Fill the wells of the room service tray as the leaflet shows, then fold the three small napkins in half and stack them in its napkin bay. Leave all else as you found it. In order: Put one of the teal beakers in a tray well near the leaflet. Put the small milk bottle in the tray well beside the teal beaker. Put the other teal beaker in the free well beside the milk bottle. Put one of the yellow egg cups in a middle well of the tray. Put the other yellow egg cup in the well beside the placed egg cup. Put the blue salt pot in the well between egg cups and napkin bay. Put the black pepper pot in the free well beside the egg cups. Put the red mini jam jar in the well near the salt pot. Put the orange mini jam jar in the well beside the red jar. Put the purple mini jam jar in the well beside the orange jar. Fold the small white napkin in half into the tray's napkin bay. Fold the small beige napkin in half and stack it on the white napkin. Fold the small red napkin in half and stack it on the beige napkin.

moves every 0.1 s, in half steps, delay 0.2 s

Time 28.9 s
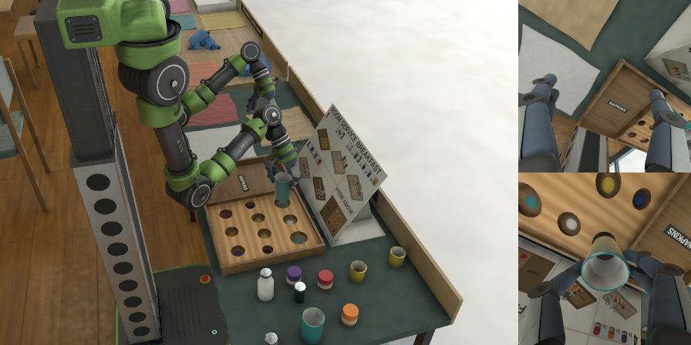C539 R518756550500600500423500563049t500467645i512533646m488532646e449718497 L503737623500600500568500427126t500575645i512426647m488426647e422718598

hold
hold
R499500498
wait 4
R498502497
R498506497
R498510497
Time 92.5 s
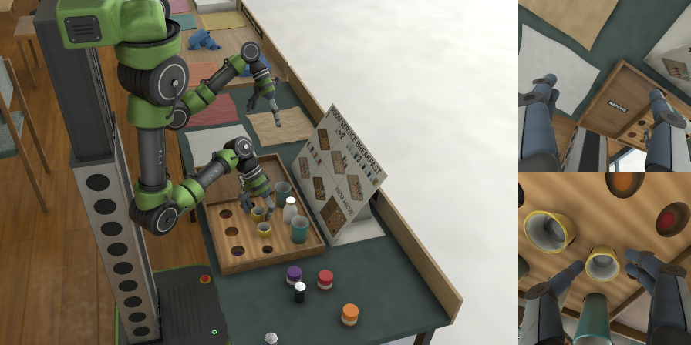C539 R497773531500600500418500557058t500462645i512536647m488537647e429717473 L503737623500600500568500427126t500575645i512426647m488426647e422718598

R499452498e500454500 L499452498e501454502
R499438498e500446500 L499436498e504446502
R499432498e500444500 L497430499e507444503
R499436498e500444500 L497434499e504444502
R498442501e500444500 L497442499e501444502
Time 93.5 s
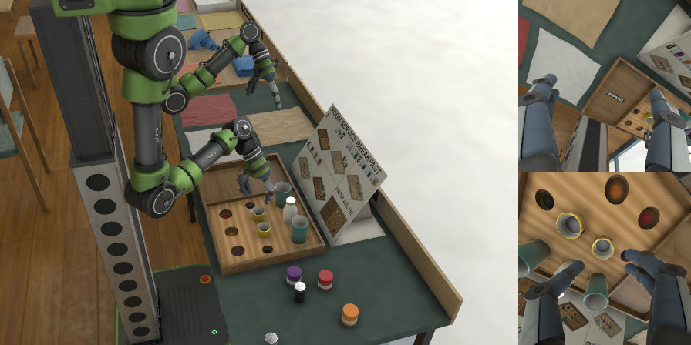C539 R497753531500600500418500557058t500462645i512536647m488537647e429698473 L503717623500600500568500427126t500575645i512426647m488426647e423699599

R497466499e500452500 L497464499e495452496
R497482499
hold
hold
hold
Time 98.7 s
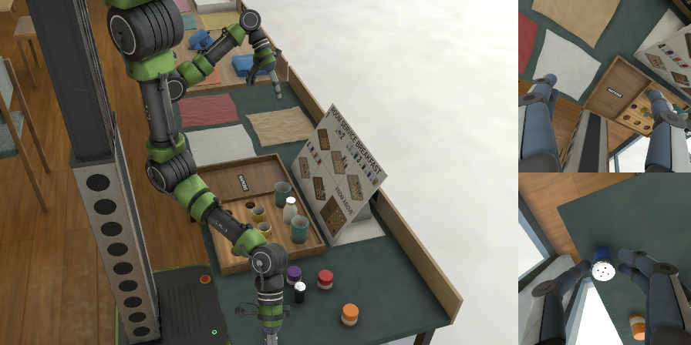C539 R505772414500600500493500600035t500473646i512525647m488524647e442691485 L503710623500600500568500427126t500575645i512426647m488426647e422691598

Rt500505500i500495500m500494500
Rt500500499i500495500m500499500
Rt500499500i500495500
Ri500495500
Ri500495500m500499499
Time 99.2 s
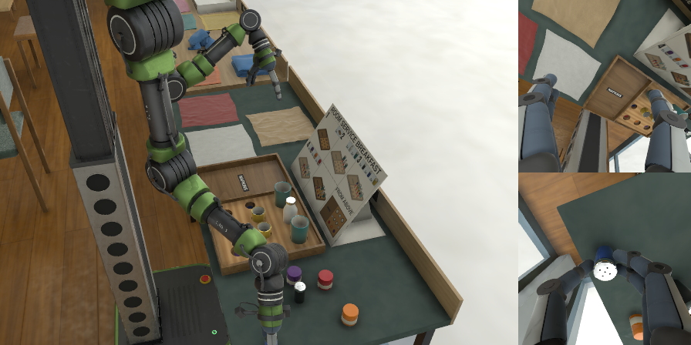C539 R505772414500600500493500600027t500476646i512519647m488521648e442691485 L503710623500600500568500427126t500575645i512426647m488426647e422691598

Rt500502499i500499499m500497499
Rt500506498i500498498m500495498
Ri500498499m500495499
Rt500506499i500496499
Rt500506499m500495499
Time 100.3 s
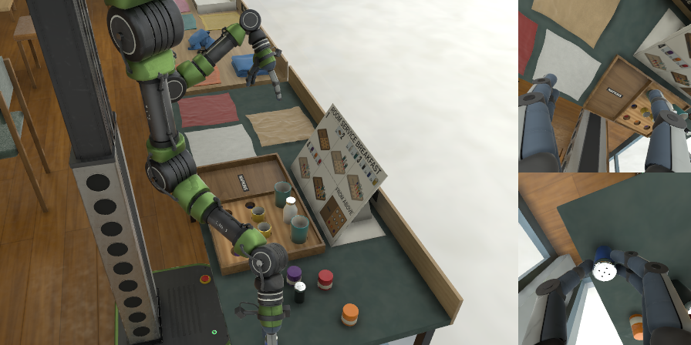C539 R505772414500600500493500600025t500476645i512517646m488519647e442691485 L503710623500600500568500427126t500575645i512426647m488426647e422691598

R497460499
R497440499
R498420501
R498408504t500507498
R504410521500498500500i500495498m500493498
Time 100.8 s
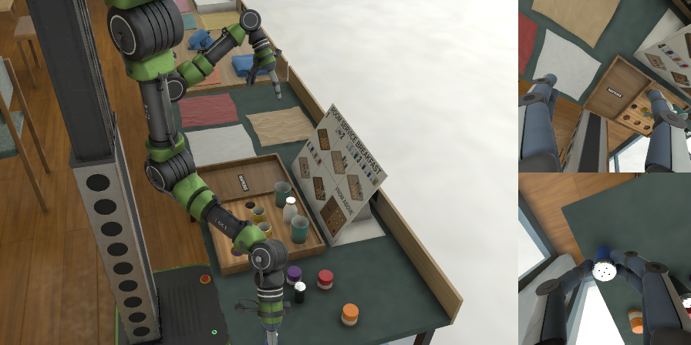C539 R505766414500600500493500600024t500476645i512517646m488519647e440691487 L503710623500600500568500427126t500575645i512426647m488426647e422691598

R509424542500494500500t500508497i500494498
R515450567500492500500
R519474586500490500500m500492498 L498500501
R521488594500488500500
R522496598502488499500
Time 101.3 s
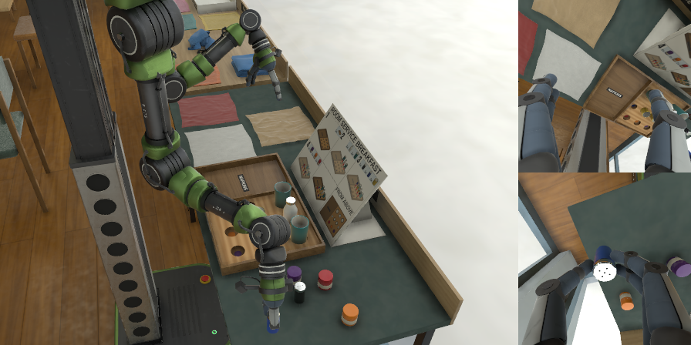C539 R508750423500600499490501599024t500477645i512516646m488519647e435691490 L503710623500600500568500427126t500575645i512426647m488426647e422691598

R523498600502488499500
R521500601502488499500
R521500601500488500500
R519500600503486501500
R514498601503486501500
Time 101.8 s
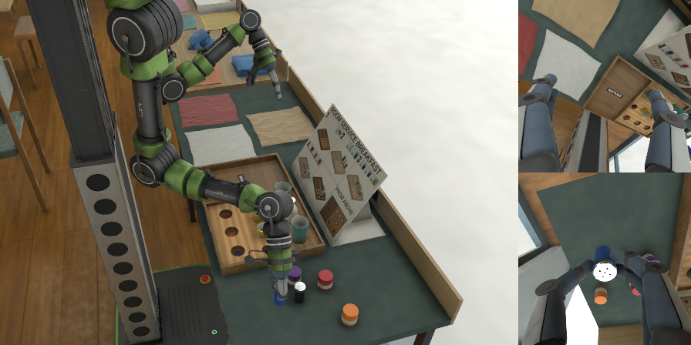C539 R512750441500600499482501598024t500477645i512516646m488519647e429690491 L503710623500600500568500427126t500575645i512426647m488426647e422691598

R510498602502484499500
R501500603502484499500
R495500601500482500500
R490500600502480499500
R484500602503480501500
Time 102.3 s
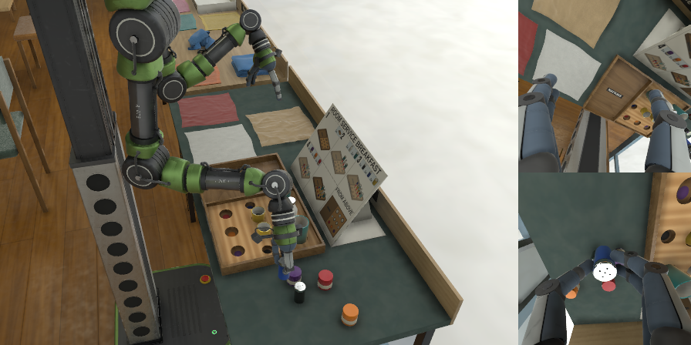C539 R515750461500600499472501596024t500477645i512516646m488519647e423690488 L503710623500600500568500427126t500575645i512426647m488426647e422691598

R477500599503478501500
R472500600502478499500
R469500598500476500500
R466500597500476500500
R466500597501476502500
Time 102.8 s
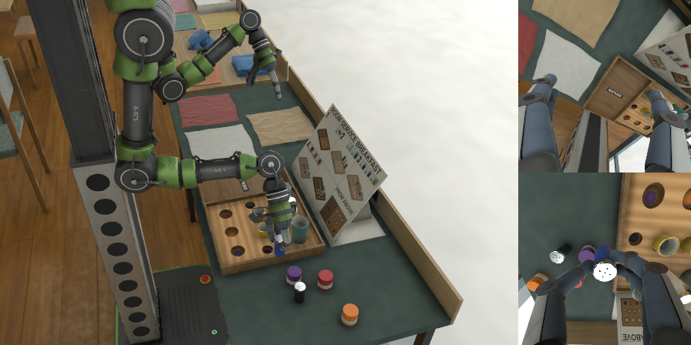C539 R511750482500600499458501591024t500477645i512516646m488519647e418688482 L503710623500600500568500427126t500575645i512426647m488426647e422691598

R464500598503476501500
R466502597503476501500
R465500595503476501500
R465500595503476501500
R464500598503476501500
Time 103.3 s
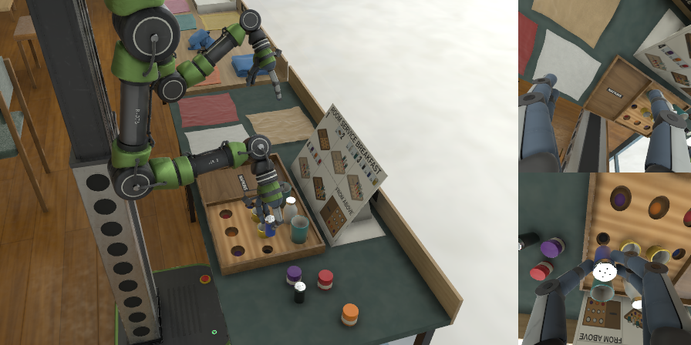C539 R505751502500600499444501583024t500477645i512516646m488519647e420688475 L503710623500600500568500427126t500575645i512426647m488426647e422691598

R464500598500476500500
R464500598500476500500
R466500597501476502500
R466500597503476501500
R466500597503476501500
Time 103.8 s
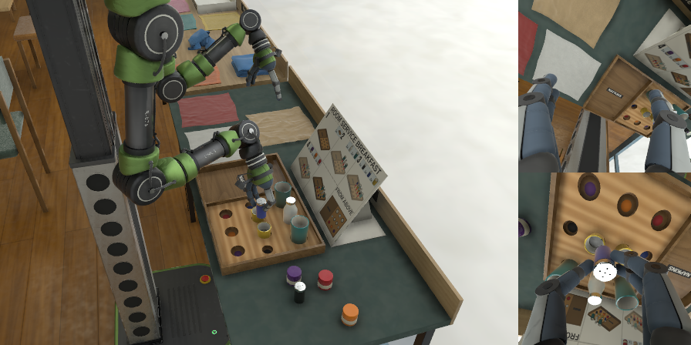C539 R498751521500600499431501572024t500477645i512516646m488519647e427689472 L503710623500600500568500427126t500575645i512426647m488426647e422691598

R465504595501478502500t500507499m500491497
R468516589501478502500
R471532576501482502500
R479546552
R487552528500494500500
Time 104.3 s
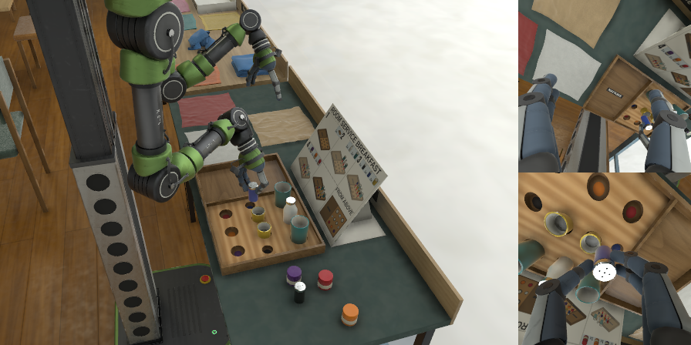C539 R491753540500600500420500560024t500477645i512516646m488519647e435691477 L503710623500600500568500427126t500575645i512426647m488426647e422691598

R494546509
R497534499
hold
R499508498t500505499i500498500m500494498
hold
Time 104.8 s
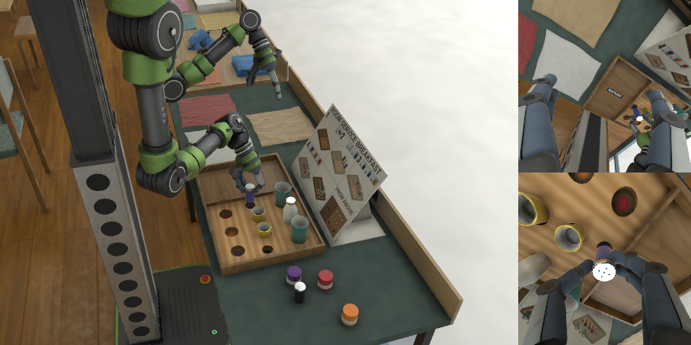C539 R490762545500600499418500557024t500477646i512516646m488519647e437691480 L503710623500600500568500427126t500575645i512426647m488426647e422691598

Rt500505498i500497499
hold
hold
R497500499
R497504499
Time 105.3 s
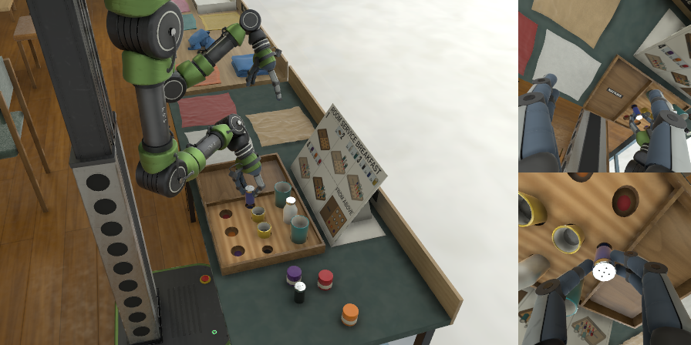C539 R490762546500600499418500557024t500476645i512516646m488519647e437691480 L503710623500600500568500427126t500575645i512426647m488426647e422691598

R498508501
R498510501
R498510501
R497512499
R499512498
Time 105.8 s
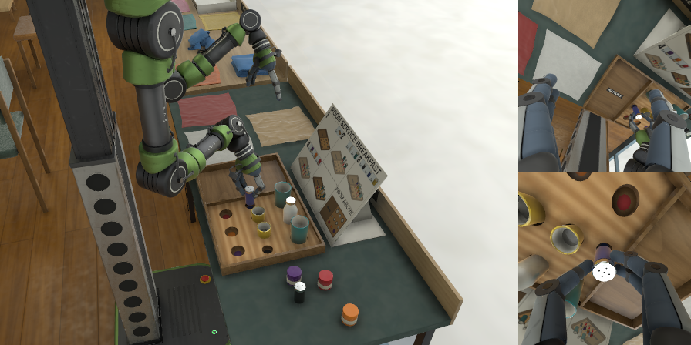C539 R490764546500600500418500557024t500476645i512516646m488519647e437691480 L503710623500600500568500427126t500575645i512426647m488426647e422691598

R499512498t500507499m500493498
R499512498t500508498i500496499m500492497
R499512498
R499512498
R499510498i500495498
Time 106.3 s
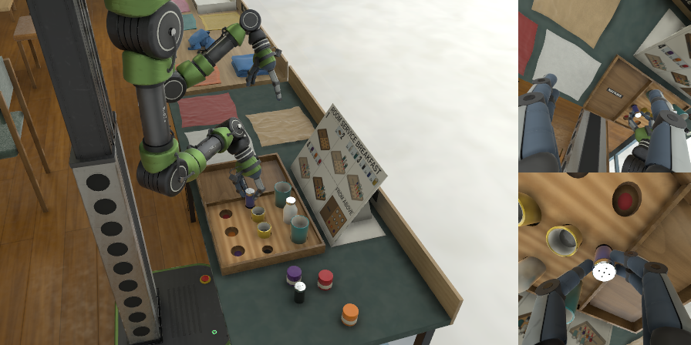C539 R490766546500600499418500557024t500476645i512516646m488519647e437691481 L503710623500600500568500427126t500575645i512426647m488426647e422691598

R497510499
R497512499
R497512499
R499512498
R499512498
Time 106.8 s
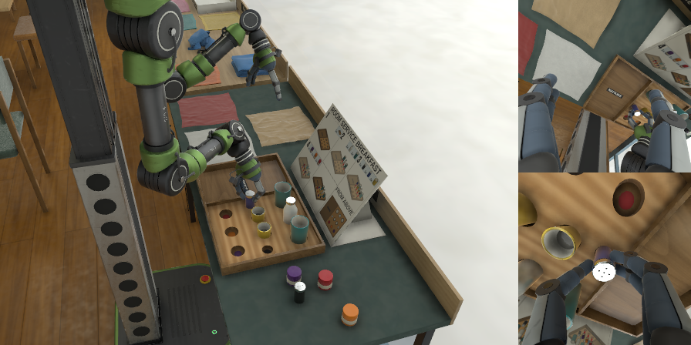C539 R489769546500600499418500557024t500476645i512516646m488519646e438691482 L503710623500600500568500427126t500575645i512426647m488426647e422691598

R499512498
R499498498
hold
R499498498
hold
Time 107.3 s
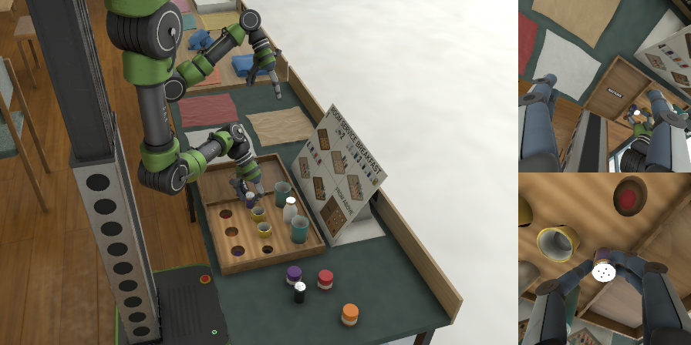C539 R490770546500600500418500557024t500476645i512515646m488519646e438691482 L503710623500600500568500427126t500575645i512426647m488426647e422691598

hold
hold
Ri500497499
Rt500504499i500498500m500496499
Rt500499500i500501500m500501500
Rt500498500i500501500m500502500
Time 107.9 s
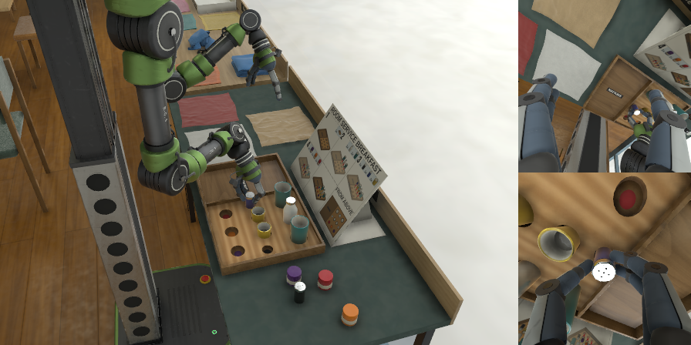C539 R490770546500600500418500557024t500476645i512516646m488519646e438691482 L503710623500600500568500427126t500575645i512426647m488426647e422691598

Rt500497500i500503500m500503500
Rt500496500i500504500m500504500
Rt500494500i500511500m500507500
Rt500497500
Ri500508500m500505500
hold
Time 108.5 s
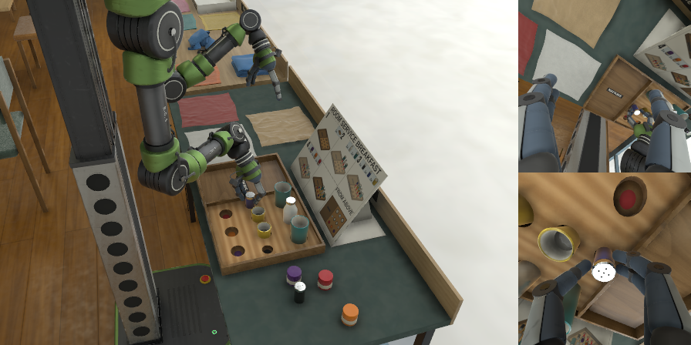C539 R490770546500600500418500557037t500470645i512523646m488525646e438691482 L503710623500600500568500427126t500575645i512426647m488426647e422691598

hold
hold
R497494499
R497486499
R497470499
R499452498
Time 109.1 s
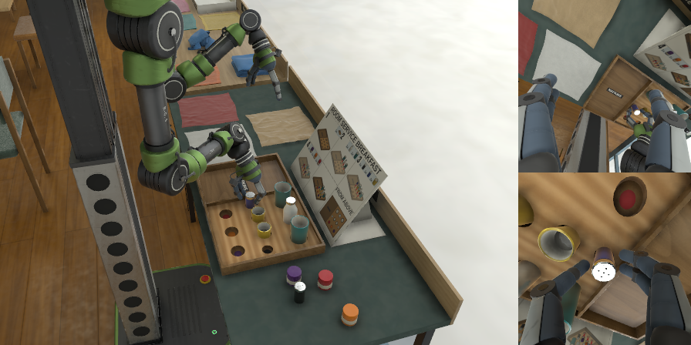C539 R489769546500600499418500557042t500470645i512529646m488529646e438691482 L503710623500600500568500427126t500575645i512426647m488426647e422691598

R503430491
R509416477i500501500m500501500
R518430447
R530458418t500499500
R537482396
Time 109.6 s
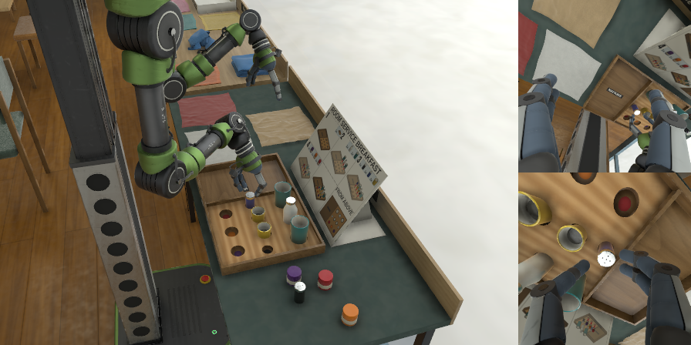C539 R491756541500600500418500557043t500470645i512529646m488529646e435691478 L503710623500600500568500427126t500575645i512426647m488426647e422691598

R543494388i500501500m500501500
R544498385
R544498385t500499500
R542500386
R542498386i500501500m500501500
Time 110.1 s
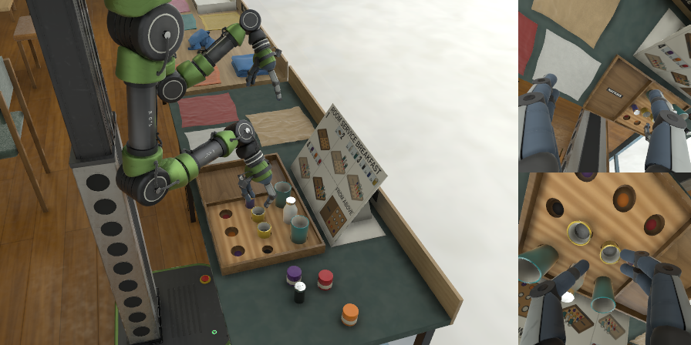C539 R500755519499600500418499557044t500469645i512530646m488530646e424688471 L503710623500600500568500427126t500575645i512426647m488426647e422691598

R544500385
R544500385t500499500m500501500
R544500385
R544500385i500501500m500501500
R544498385
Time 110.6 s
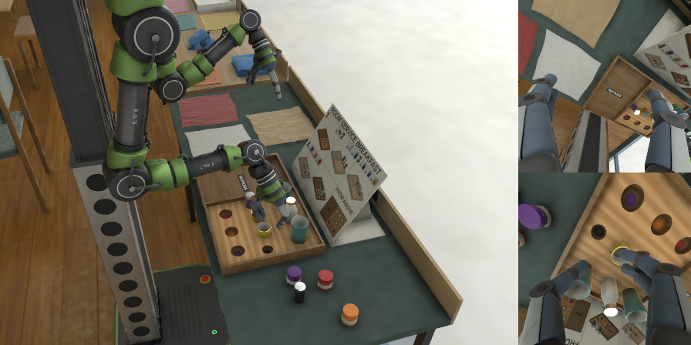C539 R508755499499600500418499557046t500468645i512531646m488531646e415687477 L503710623500600500568500427126t500575645i512426647m488426647e422691598

R545500384t500499500i500501500m500501500
R545500384
R544500382499500498500t500499500i500501500m500501500
R543498383
R542500386t500499500i500501500m500501500
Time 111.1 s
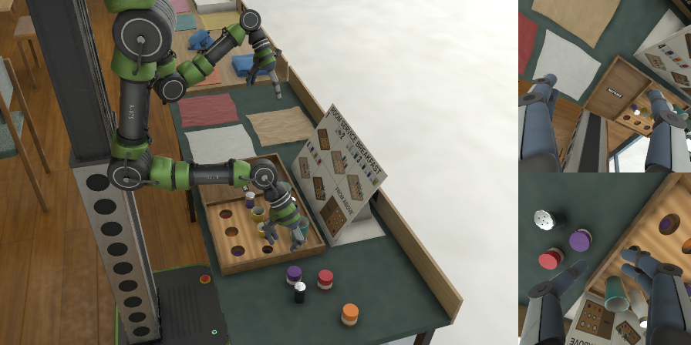C539 R518755475499600500418499557048t500467645i512532646m488532646e418688487 L503710623500600500568500427126t500575645i512426647m488426647e422691598

R541512391
R535532405
R524558434
R510576465
R501574487
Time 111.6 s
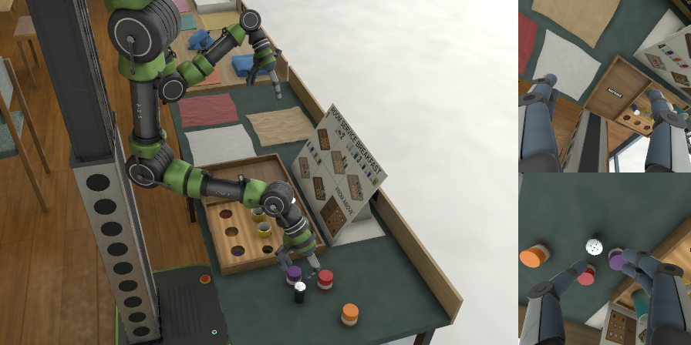C539 R526761454500600500418499557049t500466645i512532646m488532646e430690490 L503710623500600500568500427126t500575645i512426647m488426647e422691598

R498558497
R498538501
R498524501
hold
hold
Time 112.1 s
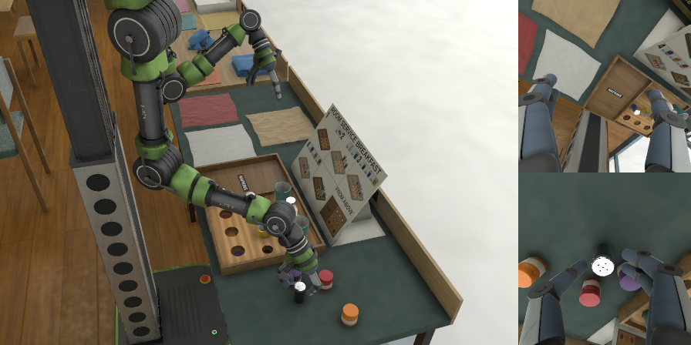C539 R526771453500600500418500557049t500466645i512532646m488532646e433691489 L503710623500600500568500427126t500575645i512426647m488426647e422691598

hold
hold
Rt500505500i500495500m500495500
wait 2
Rt500505500i500495500m500495500
Rt500505500i500495500m500495500
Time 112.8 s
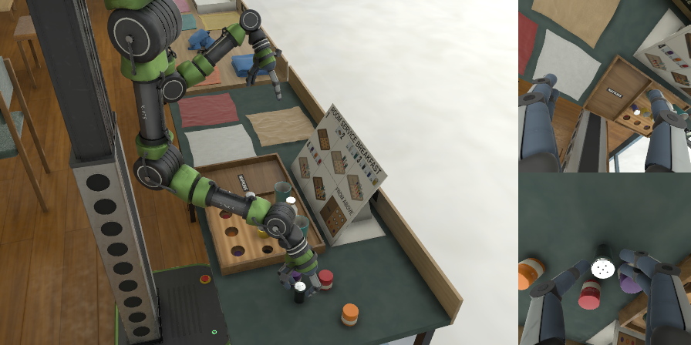C539 R526771454500600500418500557040t500471645i512528646m488528646e433691489 L503710623500600500568500427126t500575645i512426647m488426647e422691598

hold
Rt500505500i500496500m500496500
Rt500505500i500496500m500496500
Ri500496500m500496500
Rt500505500i500496500m500496500
Rt500499500i500496500m500501500
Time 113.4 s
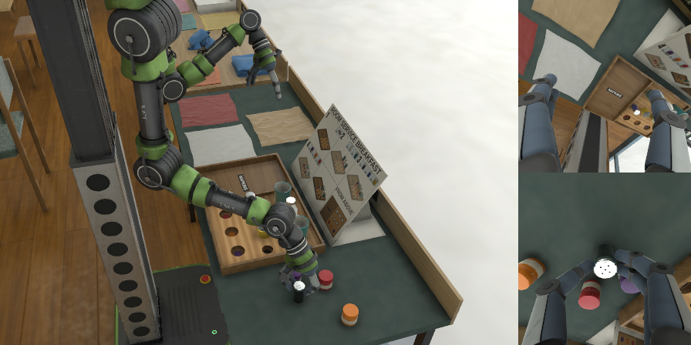C539 R526771454500600500418500557027t500478645i512521646m488522647e433691489 L503710623500600500568500427126t500575645i512426647m488426647e422691598

Rt500502500i500499500m500499500
Rt500506498i500497499m500496499
Rt500508498m500495499
Rt500506498m500496499
Ri500496499m500495499
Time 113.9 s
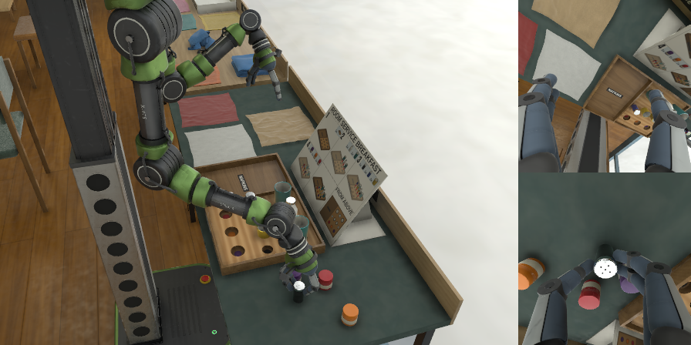C539 R526771454500600500418500557025t500479645i512520647m488521647e433691489 L503710623500600500568500427126t500575645i512426647m488426647e422691598

hold
hold
R497492499t500506498i500495498
R497480499m500495498
R497460499
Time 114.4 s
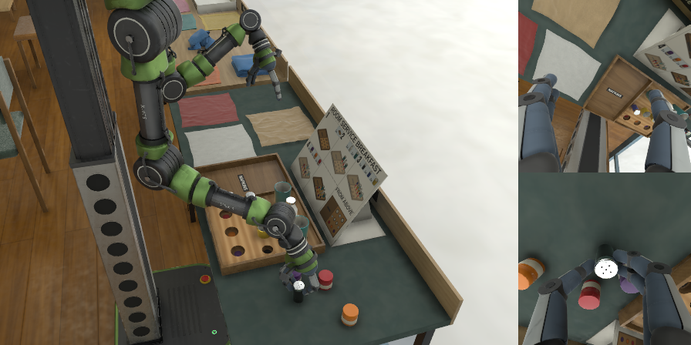C539 R526771454500600500418500557024t500479645i512520647m488521647e433691489 L503710623500600500568500427126t500575645i512426647m488426647e422691598

R497442499
R498422501
R496412505t500507498m500494499
R487420523i500494498m500493498
R475438545
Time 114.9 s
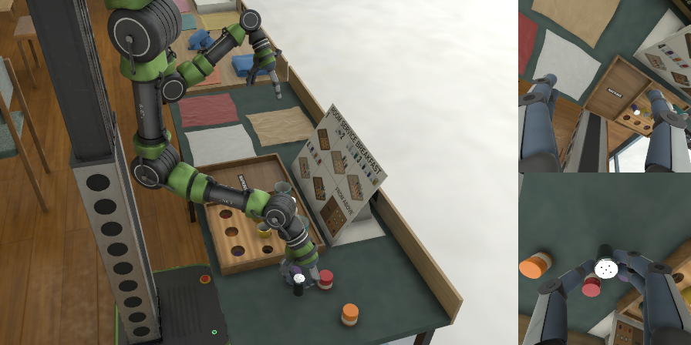C539 R526758454500600500418500557024t500479645i512520646m488521646e430691490 L503710623500600500568500427126t500575645i512426647m488426647e422691598

R463464568500502500500
R456482579t500508497
R454496586
R450500588
R451502590501502502500
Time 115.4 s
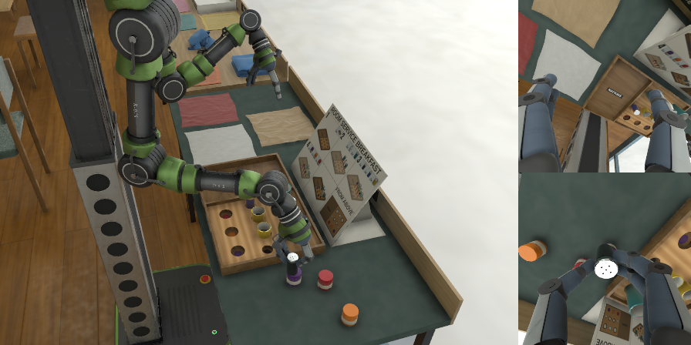C539 R520752466500600499418501557024t500480645i512520646m488521646e420689490 L503710623500600500568500427126t500575645i512426647m488426647e422691598

R453502589
R453502589
R452504587502502499500
R453510584502502499500
R455520578
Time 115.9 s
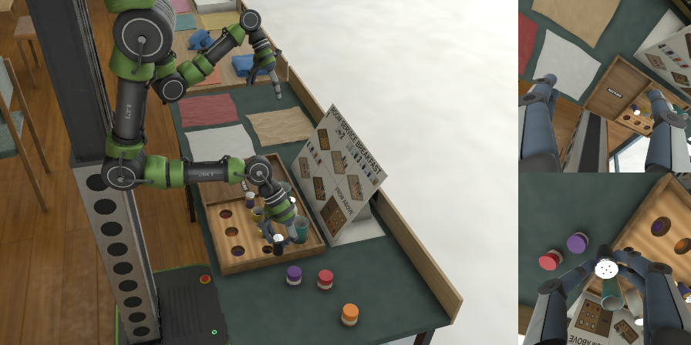C539 R511752484500600499419500558024t500480645i512520646m488521646e411687483 L503710623500600500568500427126t500575645i512426647m488426647e422691598

R468532557
R479544533
R490542514
R496532505
R498518501
